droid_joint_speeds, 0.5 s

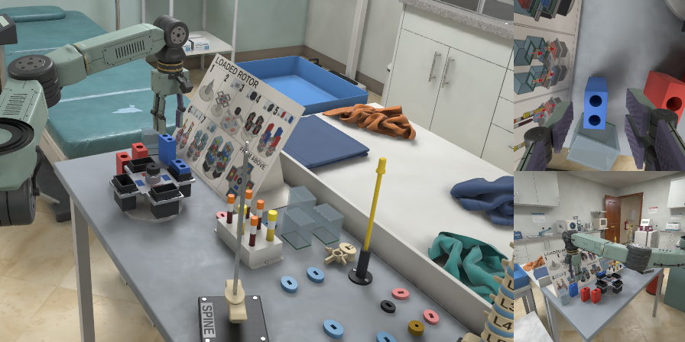R joints -75 98 84 63 85 99 88, 693 437 126, 0 0 -100, -97 -23 0, 49. Torso joints 618. Base. Camera 165 -917 788, 45 75 -48, 88 -47 8

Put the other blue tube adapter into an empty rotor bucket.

[0.03, 0.00, 0.01, -0.07, 0.01, 0.01, 0.12, 0.59, 0.000, 0.000, 0.000, 0.000]
